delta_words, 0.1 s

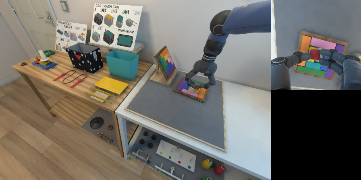R 372 465 558, 0 100 -1, -92 0 39, 23, tips 0 -25 159, 15 20 161, -15 20 160. Base. Camera 528, 0 66 75, 100 0 0

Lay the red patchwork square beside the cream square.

R down 12 away 34 tipaway 1 cw 9 close 14t500508496i500493496m500494497 B500500500
